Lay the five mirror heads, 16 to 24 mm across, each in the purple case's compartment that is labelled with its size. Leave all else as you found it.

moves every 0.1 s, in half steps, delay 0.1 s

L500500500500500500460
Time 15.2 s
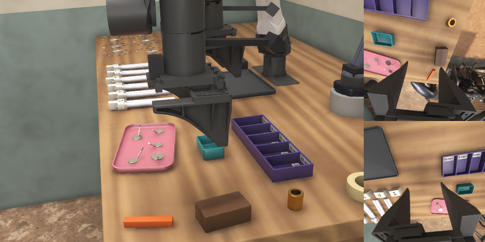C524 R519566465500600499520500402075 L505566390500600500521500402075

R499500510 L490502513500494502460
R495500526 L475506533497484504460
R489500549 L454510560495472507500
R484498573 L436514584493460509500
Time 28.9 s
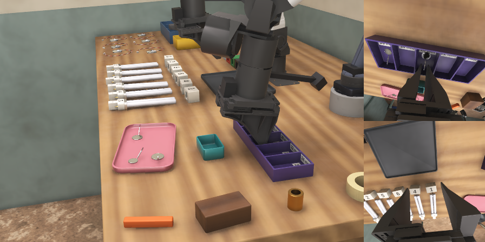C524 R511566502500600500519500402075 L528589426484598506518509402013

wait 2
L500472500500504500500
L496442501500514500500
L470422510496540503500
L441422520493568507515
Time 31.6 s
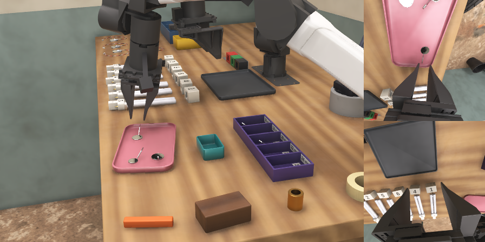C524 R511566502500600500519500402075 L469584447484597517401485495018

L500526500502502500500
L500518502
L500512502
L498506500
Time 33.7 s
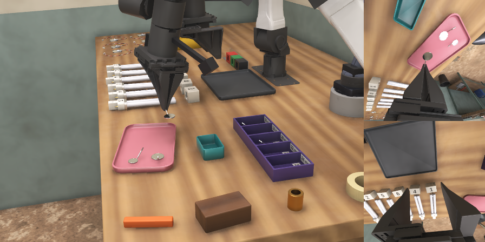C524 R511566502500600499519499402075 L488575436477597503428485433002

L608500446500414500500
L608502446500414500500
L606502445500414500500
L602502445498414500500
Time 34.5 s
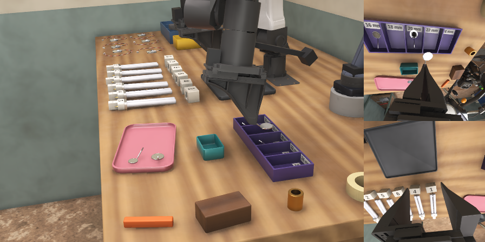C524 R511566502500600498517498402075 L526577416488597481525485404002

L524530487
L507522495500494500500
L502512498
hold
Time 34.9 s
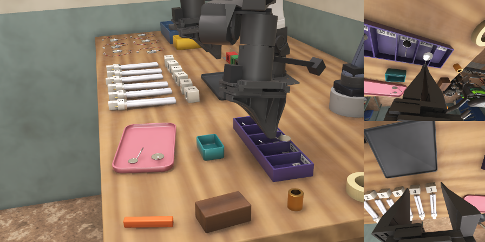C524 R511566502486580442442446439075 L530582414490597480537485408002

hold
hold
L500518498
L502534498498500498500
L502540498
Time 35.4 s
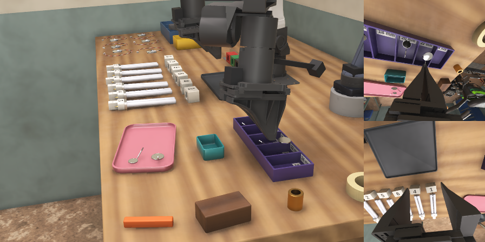C524 R511567502491597523548524416075 L530584413490597480537485408002

L500534498
L500528500
L500520500
hold
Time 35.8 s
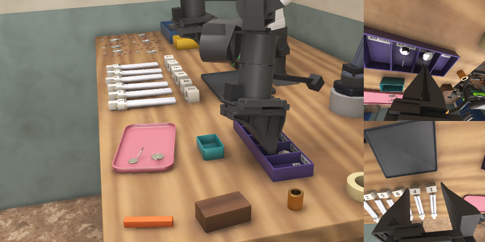C524 R511566502498600507529507404075 L530590413491597479537484408002

hold
hold
L500502498500500500512
hold
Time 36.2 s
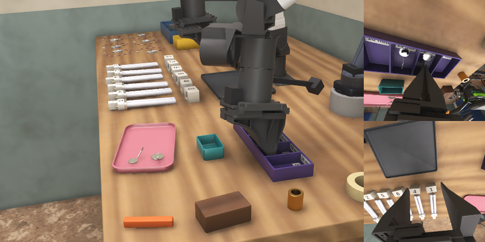C524 R511566502496599514537515408075 L530590413491597479537484408006

hold
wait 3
L498474500500496500500
L494446499500486502500
L470424500501460506500
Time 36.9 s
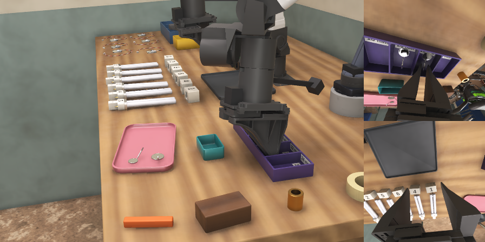C524 R511566502499600505527506404075 L530588413492597479539484409014

L441424500503434508515
L407446500505418511500
L385476501505412511500
L375496500507412511500
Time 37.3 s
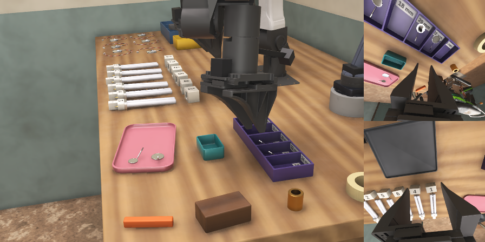C524 R511566502500600501521501402075 L515576414496598479578490438029

L373502499507412511500
L375502500505416511500
L381506500505418509500
L399518501505428509500
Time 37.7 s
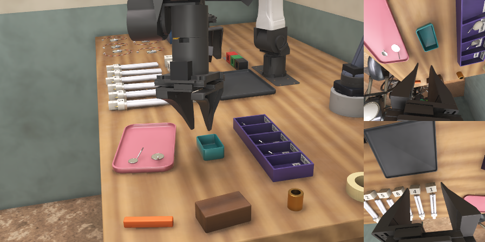C524 R511566502500600501522501402075 L494576414499598481598497483029

L423530500505442507500
L454536500503464504500
L478534501502482500500
L492522499
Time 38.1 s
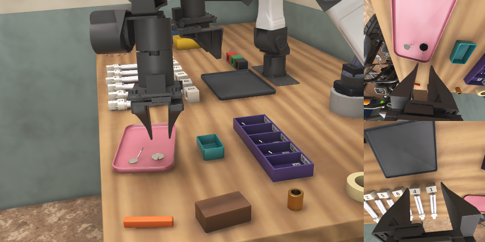C524 R511566502500600501521501402075 L481581414502599483599501516029

L498512500500498500500
hold
hold
hold
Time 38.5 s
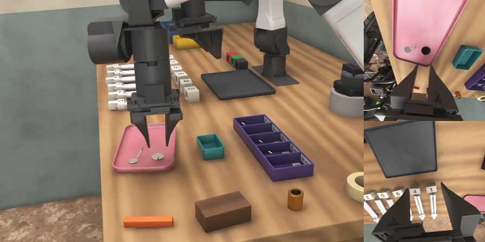C524 R511566502500600501521501402075 L480583414502599483599501517029

L498514500500498500490
L496526499
L496530499500498500500
L498528500500498498500
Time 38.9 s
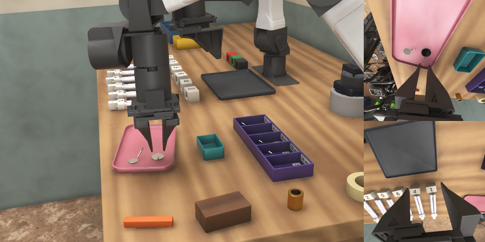C524 R511566502500600501521501402075 L480587414502599483598501518019

L500522500
L500516498
hold
hold
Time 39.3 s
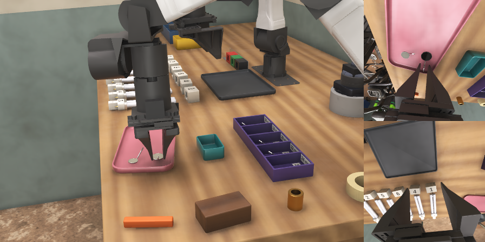C524 R511566502500600501521501402075 L480590414503599483598500518019

hold
L500502500500498500482
hold
hold
hold
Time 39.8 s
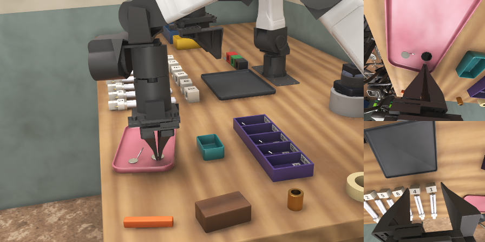C524 R511566502500600501521501402075 L480590414503599483598500519001

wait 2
L500478500500502500500
L504454501500508500500
L521432497502534500500
L544428490502560500500
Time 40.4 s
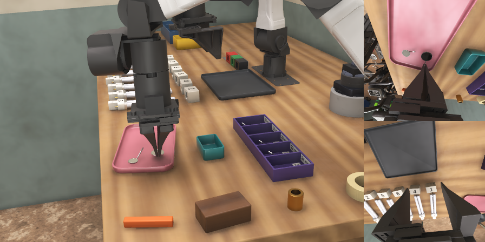C524 R511566502500600501521501402075 L481585414502599483599500515001

L573446485502576500500
L595472480500580500500
L610490478500582500500
L612498478500582500500
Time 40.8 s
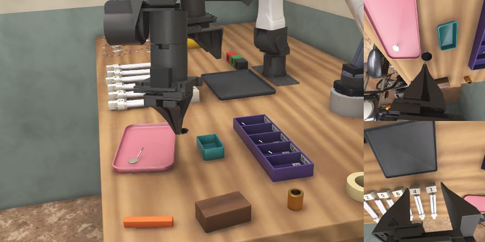C524 R511566502500600501521501402075 L495576411494599485594500467001

L614500479500582500500
L612500478500580500500
L610502478502578500500
L604504479502574498500
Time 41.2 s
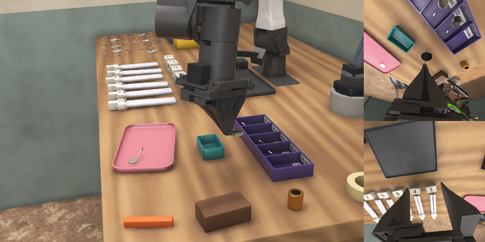C524 R511566502500600500520500402075 L518576406487599491560501420001

L587514485500566500500
L566524489500554500500
L541530493500534500500
L520528499
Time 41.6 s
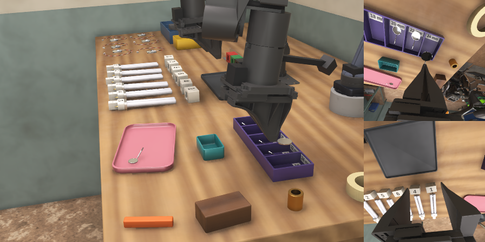C524 R511566502500600500520500402075 L531579403485599496530500405001

L506518499
L502510500
L500504502
hold
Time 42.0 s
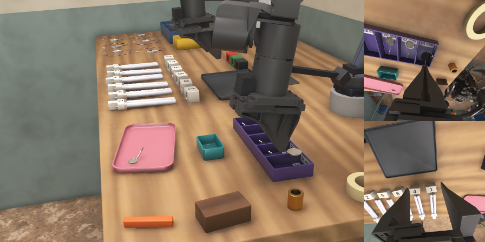C524 R511566502500600500520500402075 L532582403485599496527500404001

hold
L500518502502502498500
L499534504
L499540504
L500534502500502500500
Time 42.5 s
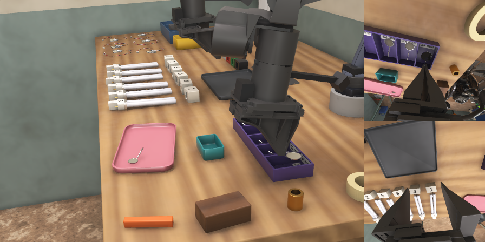C524 R511566502500600500520500402075 L532587404486599497526501403001

L500526502
L500518502
L500510500
hold
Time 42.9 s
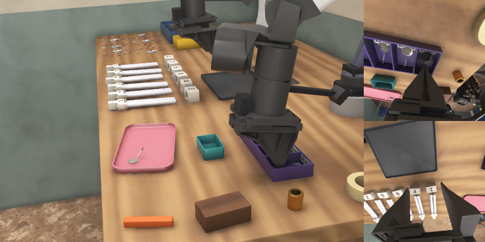C524 R511566502500600500520500402075 L532590404486599497525501403001

hold
L500504500500502500512
hold
hold
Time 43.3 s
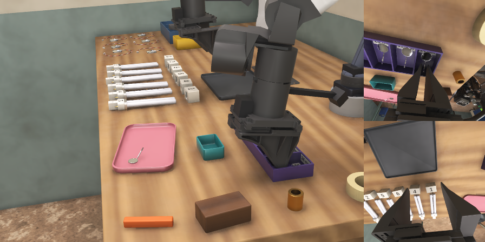C524 R511566502500600500520500402075 L532591404486599497525501403013

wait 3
L500472502502498500500
L494442501502494498500
L469424508504482499500
L441424516506470497515
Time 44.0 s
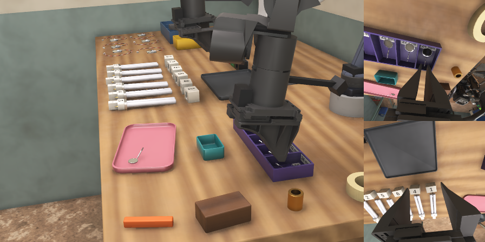C524 R511566502500600500520500402075 L530582404486599498530502404013

L412450525509464495500
L391478530509462495500
L379496532509462495500
L377500532509462495500
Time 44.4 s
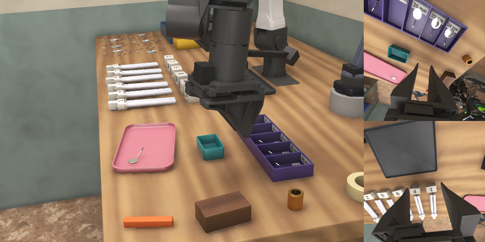C524 R511566502500600500520500402075 L511576410489599500552506415028

L377502532509462495500
L376504534509460495500
L379504530507462493500
L385506527507464493500
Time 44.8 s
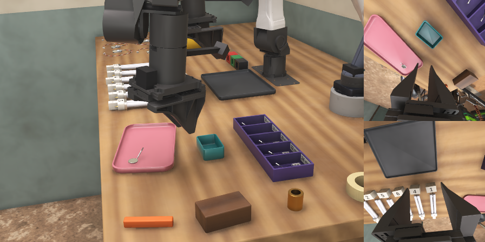C524 R511566502500600500520500402075 L485576417492600503573508432028

L404518524507468495500
L427530519506472497500
L454534512504482497500
L475532507502490498500
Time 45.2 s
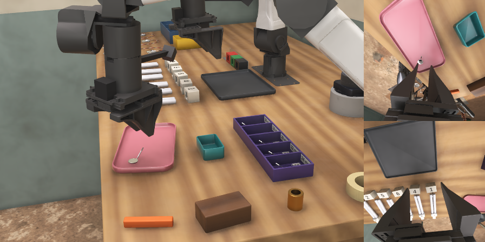C524 R511566502500600500520500402075 L472580420494600505583508444028

L490524503
hold
L498506500
hold
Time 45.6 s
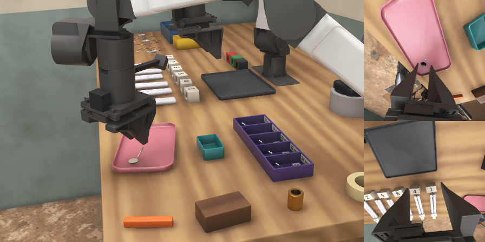C524 R511566502500600500520500402075 L471583420494600505584508446028

hold
hold
L500516500500500498490
L500528502
L500532502
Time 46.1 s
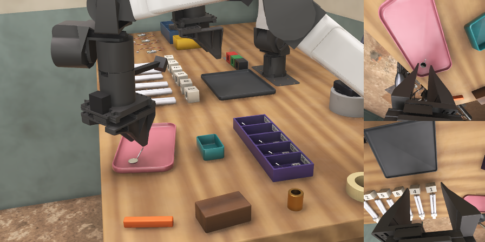C524 R511566502500600500520500402075 L471586421495600505584508446018

L500528502502500500500
L500522502
L500514502
hold
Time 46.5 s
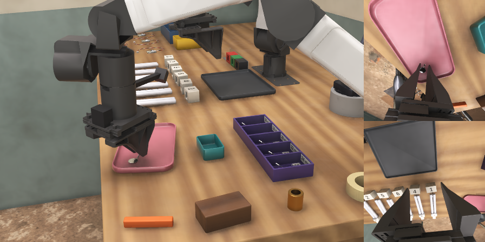C524 R511566502500600500520500402075 L471590421495600506584508446018

hold
hold
L500500500500500500482
hold
hold
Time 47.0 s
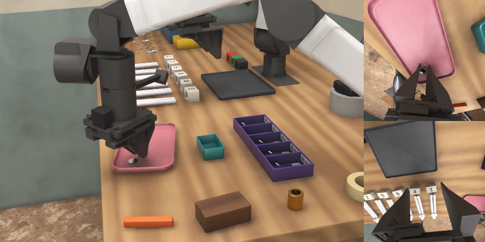C524 R511566502500600500520500402075 L471590421495600506584508446002

hold
hold
hold
L500472500500502500500
L506446501500506500500
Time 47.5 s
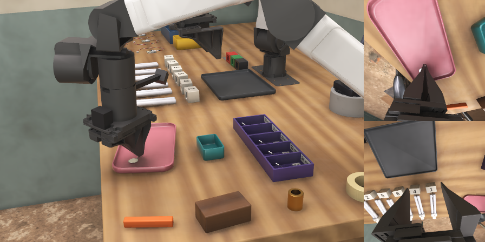C524 R511566502500600500520500402075 L471587421494600506583508445001

L529428508500516500500
L560430516500526500500
L589448526500532502500
L611476533500536502500
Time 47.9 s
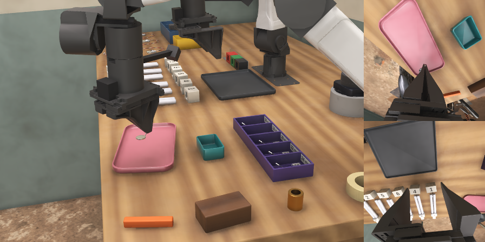C524 R511566502500600500520500402075 L481576423495600506575508434001

L620494536500536500500
L624500537500536500500
L624502537500536500500
L623502534500536500500
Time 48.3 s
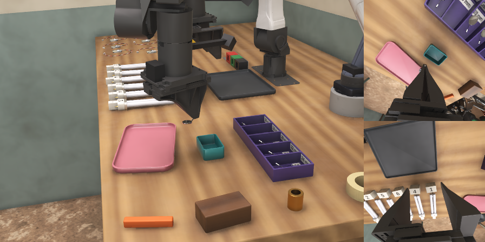C524 R511566502500600500520500402075 L503576430496600507557508418001

L619500534500534500500
L615502531500534500500
L598512525500530500500
L578524520500524500500
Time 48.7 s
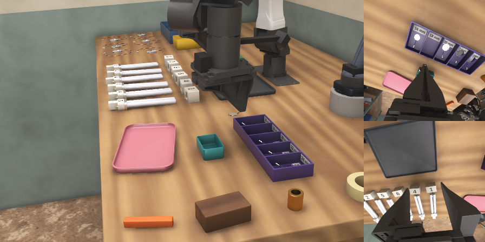C524 R511566502500600500520500402075 L526577436498600508536508407001

L549530512500514500500
L525530507500508500500
L510522503
L502512502
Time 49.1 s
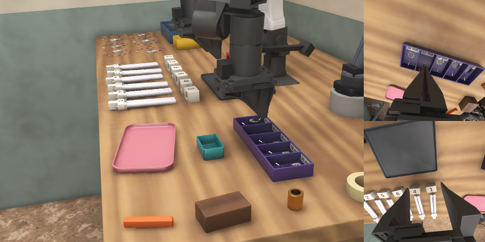C524 R511566502500600500520500402075 L531582437498600508532508406001

L500506500
hold
hold
hold
L502516498
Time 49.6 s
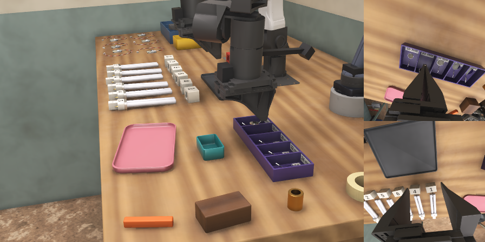C524 R511566502500600500520500402075 L531583437498600508532509406001

L504532499498502500500
L504538501
L502534500500502498500
L500526500
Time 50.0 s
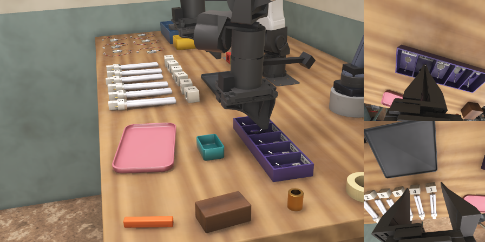C524 R511566502500600500520500402075 L531589437499600508531508405001

L500518500
hold
hold
L500504498
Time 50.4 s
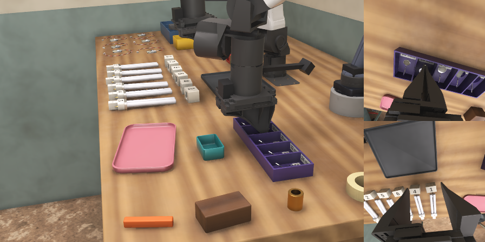C524 R511566502500600500520500402075 L531590437499600509531508405001

hold
L501504496498500500513
hold
hold
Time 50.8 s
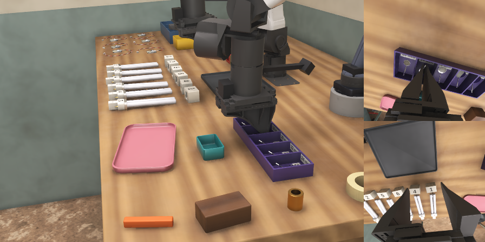C524 R511566502500600500520500402075 L532590437499600508531508405014

hold
L498500498
L498478498
L500452498
L505420495
